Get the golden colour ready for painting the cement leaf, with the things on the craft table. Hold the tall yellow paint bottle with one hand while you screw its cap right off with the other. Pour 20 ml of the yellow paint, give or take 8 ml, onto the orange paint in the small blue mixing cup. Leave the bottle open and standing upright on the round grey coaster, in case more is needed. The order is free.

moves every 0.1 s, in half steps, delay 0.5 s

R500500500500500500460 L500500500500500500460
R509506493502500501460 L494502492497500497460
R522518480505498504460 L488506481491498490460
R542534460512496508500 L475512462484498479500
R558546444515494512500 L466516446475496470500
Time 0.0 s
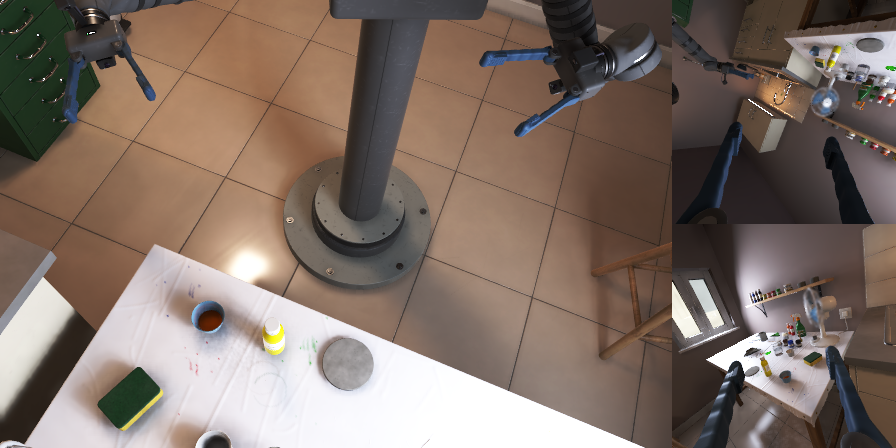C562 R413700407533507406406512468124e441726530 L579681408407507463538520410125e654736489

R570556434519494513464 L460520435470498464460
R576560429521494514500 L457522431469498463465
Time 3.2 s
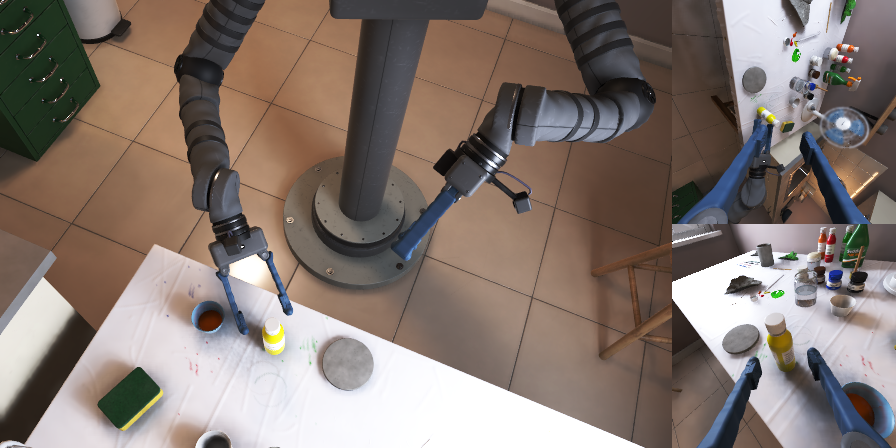C562 R485760330538554425410501455072e442735460 L538701345445567450469428438052e639692416

R503504492
hold
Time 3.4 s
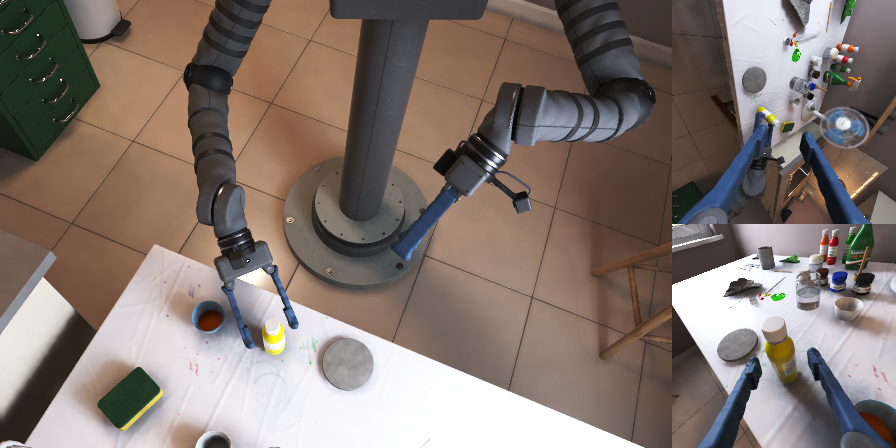C562 R487763325538552424411500455072e446736457 L538701345445567450469428438052e639692416

R500500500500500500460
R500500500500500500460
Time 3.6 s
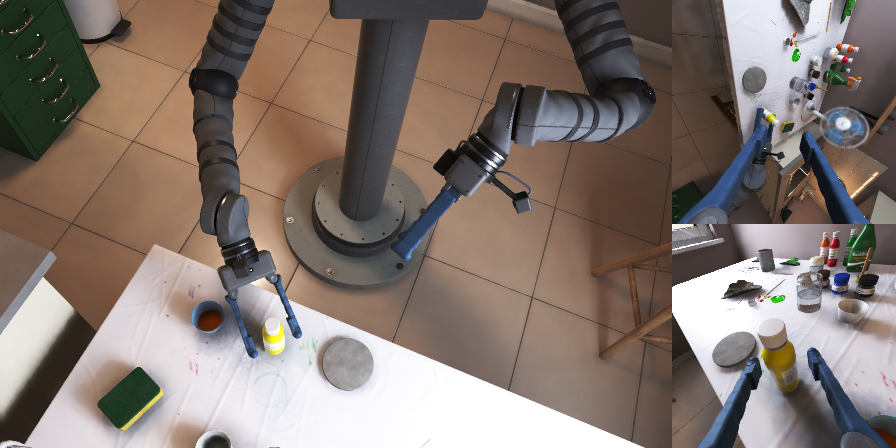C562 R488765323538551423410500456072e449736455 L538701345445567450469428438052e639692416

R500500500500500500460
R500500500500500500460
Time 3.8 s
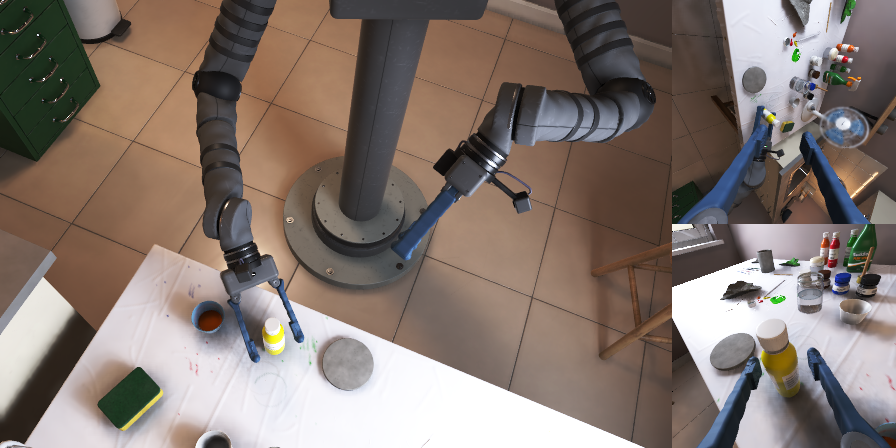C562 R489765322538550422410500456072e450736454 L538701345445567450469428438052e639692416

R500500500500500500460
R500500500500500500490
R500500500500500500490
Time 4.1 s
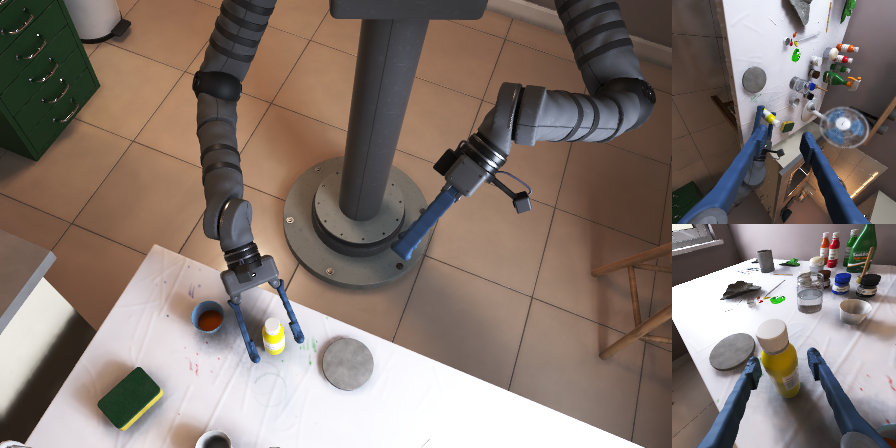C562 R489765322538550422410500456072e450736454 L538701345445567450469428438052e639692416

R500500500500500500490
hold
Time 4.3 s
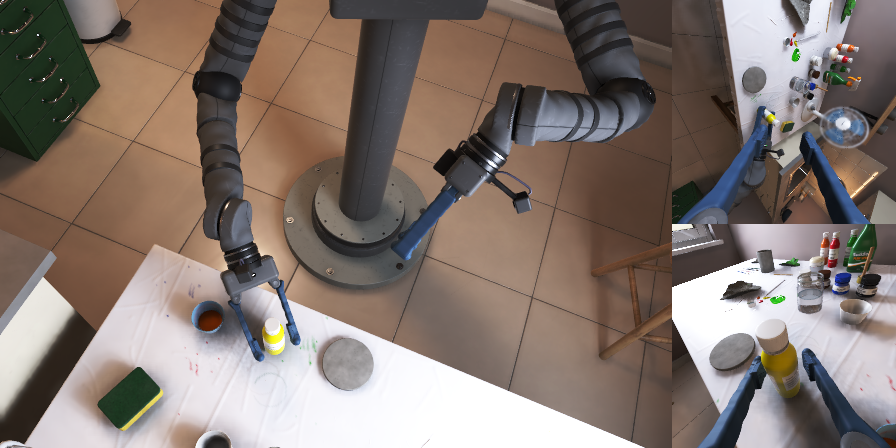C562 R489765322538550422410500456033e450736454 L538701345445567450469428438052e639692416

hold
hold
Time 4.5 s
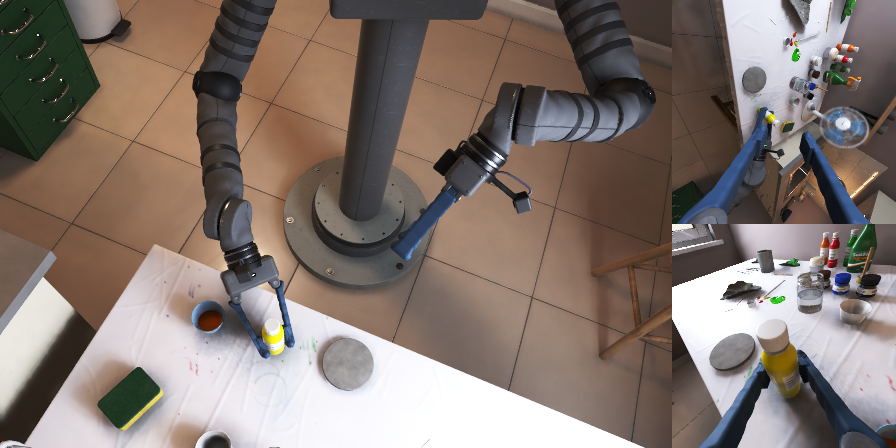C562 R489765322538550422410500456032e450736454 L538701345445567450469428438052e639692416

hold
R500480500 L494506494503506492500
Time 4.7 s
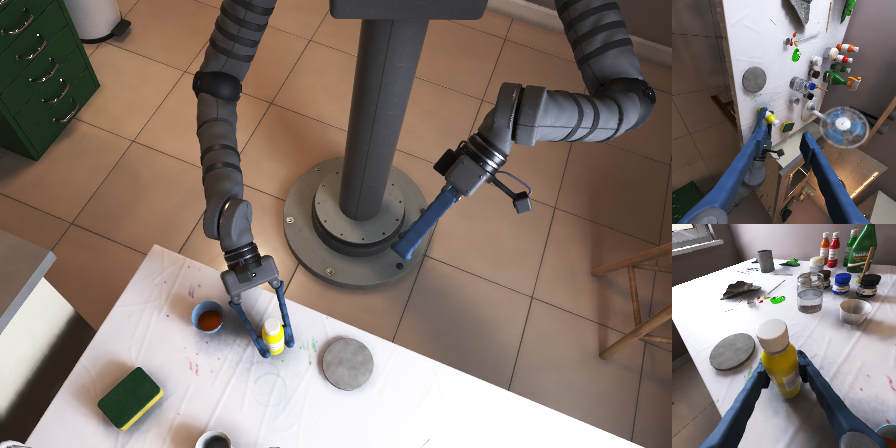C562 R489765322538550422410500456031e450736454 L538701345445567450469428438052e639692416

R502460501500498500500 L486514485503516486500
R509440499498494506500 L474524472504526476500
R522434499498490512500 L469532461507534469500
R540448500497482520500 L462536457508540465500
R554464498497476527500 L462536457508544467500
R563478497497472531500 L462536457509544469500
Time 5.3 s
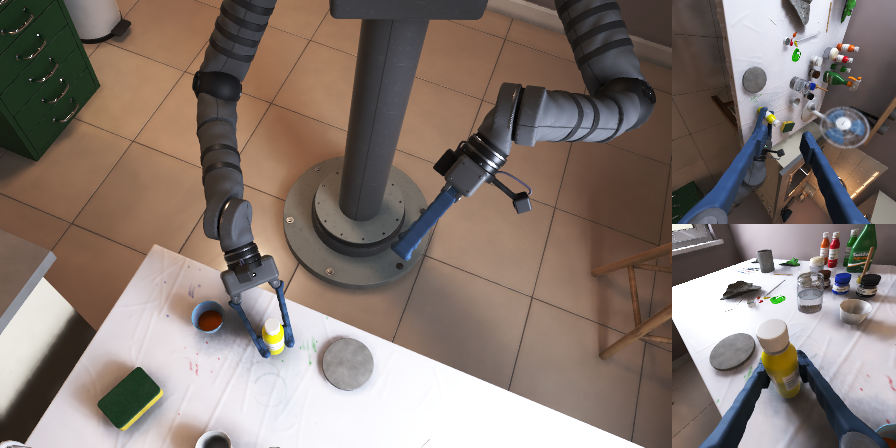C562 R489764322538550422410500456031e449736454 L537701344446568451466429438052e638690414

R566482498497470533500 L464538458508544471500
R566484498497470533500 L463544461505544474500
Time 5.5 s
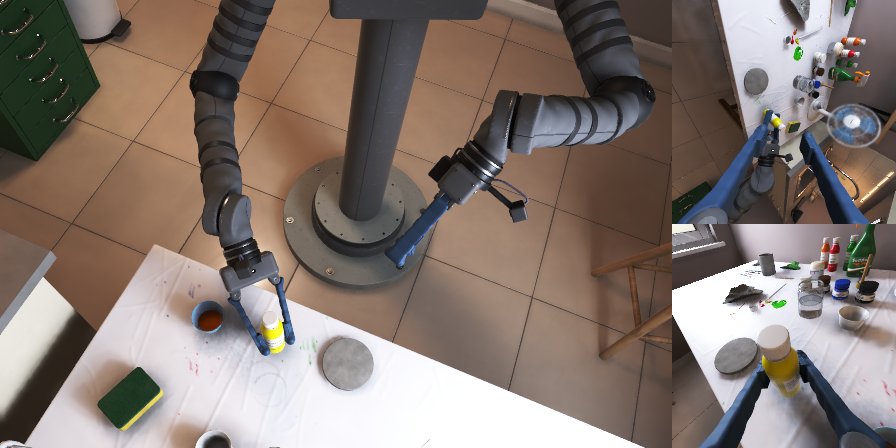C562 R490758321538550423411498454033e447734453 L535704342447573457455433441052e633685411

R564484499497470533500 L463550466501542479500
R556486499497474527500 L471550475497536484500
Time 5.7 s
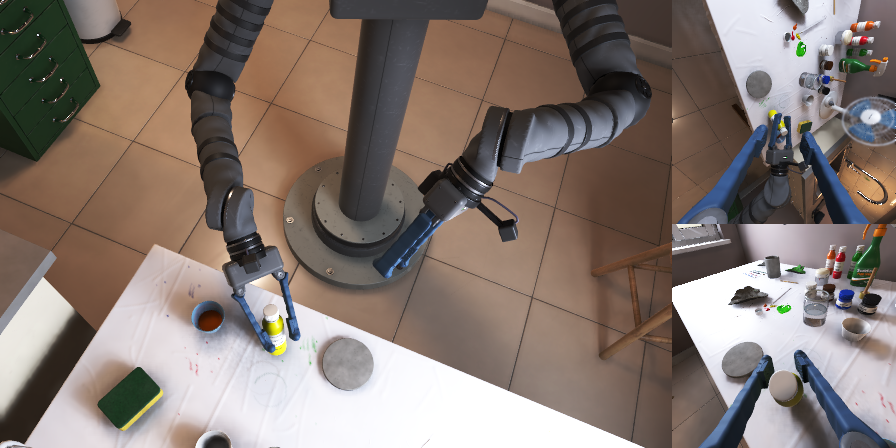C562 R494753321539552424414491450033e446732449 L531707338451580466441440446052e625678407

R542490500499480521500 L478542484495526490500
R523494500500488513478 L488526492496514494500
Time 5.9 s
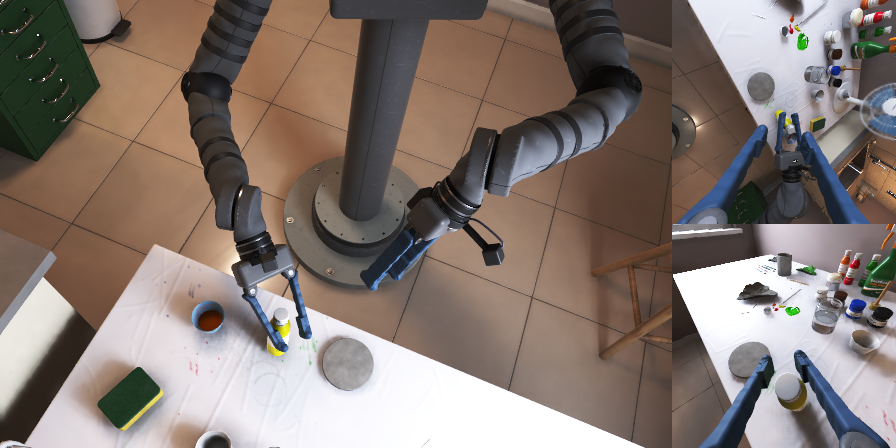C562 R500752321540556427420483442033e445729445 L528710334454585475428448453052e615672404

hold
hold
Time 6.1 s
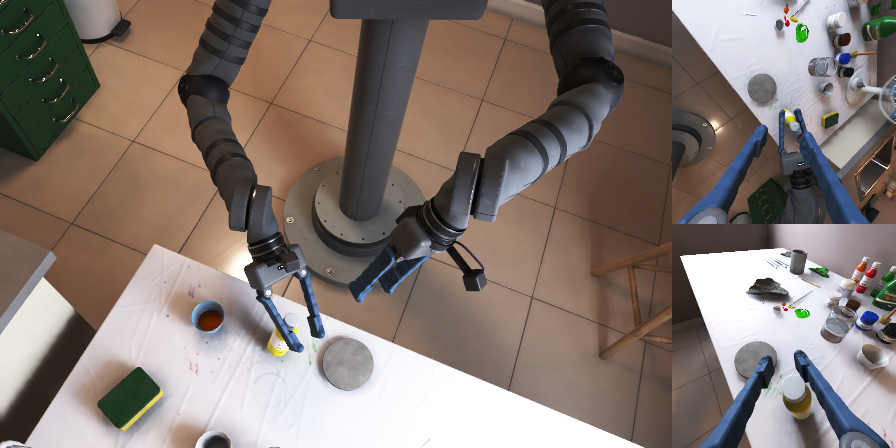C562 R505750321541559430428474436032e445726440 L524714330458589483419455463052e603668403

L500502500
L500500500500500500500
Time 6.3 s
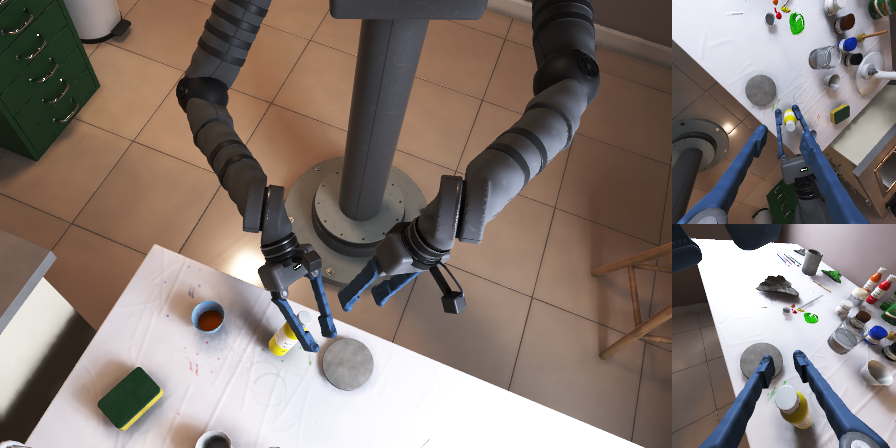C562 R510749321541562433436467431022e446724436 L522719328460591487413459473052e595667404

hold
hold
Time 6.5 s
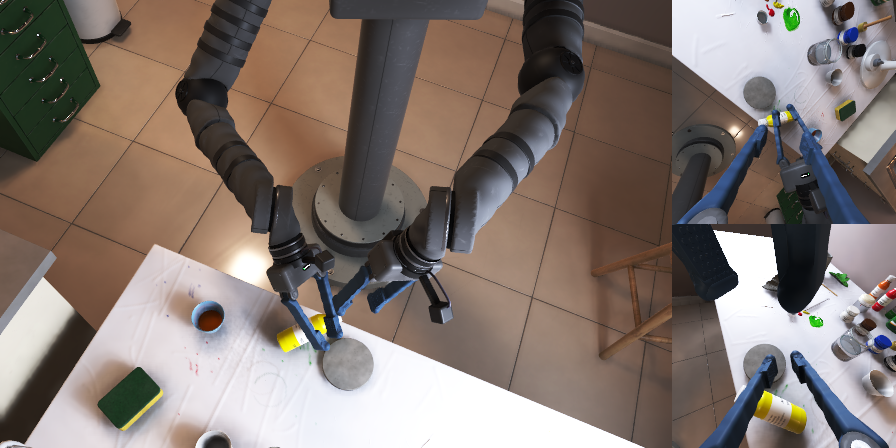C562 R512748321541564434440465429022e446723435 L521721328461591488411459477052e593667404

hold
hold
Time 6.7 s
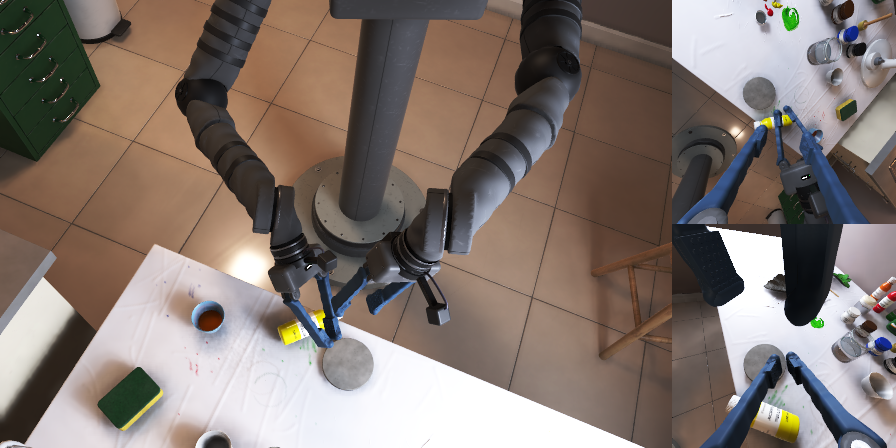C562 R512748321541564435440465428000e446723435 L521721328461591488411460477052e593667404

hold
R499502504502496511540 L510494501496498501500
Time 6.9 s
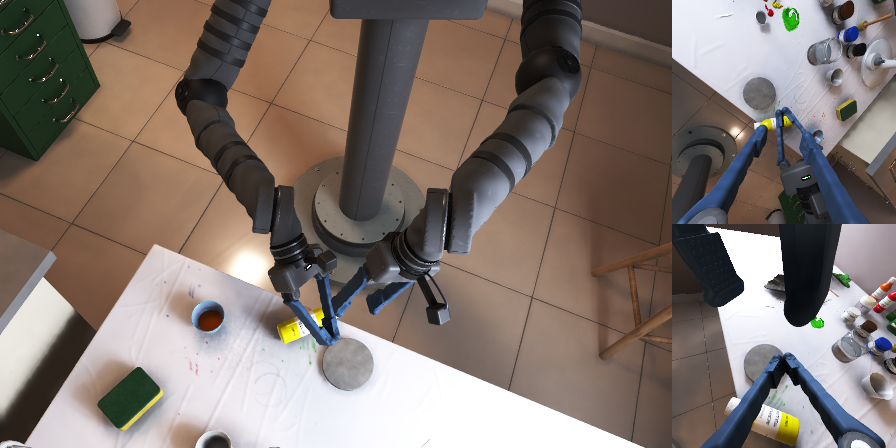C562 R512748321541564435440465428000e446723435 L521721328461591488411460477052e593667404

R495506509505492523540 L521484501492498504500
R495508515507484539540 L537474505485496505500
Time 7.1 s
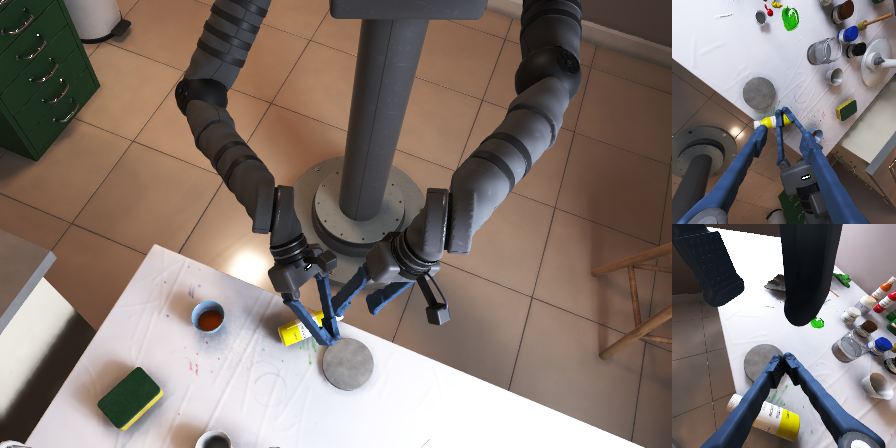C562 R512748321541564435440465428000e446723435 L520721328461591488411460477052e593667404

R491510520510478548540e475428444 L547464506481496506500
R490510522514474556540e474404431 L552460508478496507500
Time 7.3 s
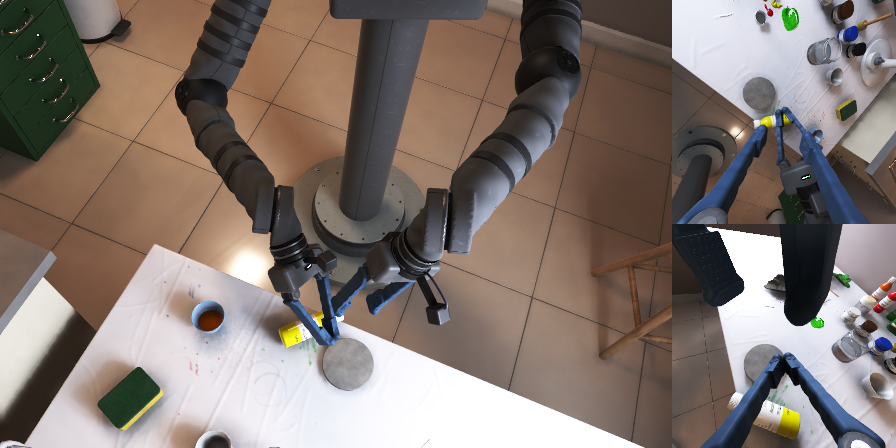C562 R512748321541564435440465428000e446723435 L520721328461591488411460477052e593667404

R486512522518472557540e480392425 L554460509478496507500
R483514524521470554532e495390426 L552460508480496508500
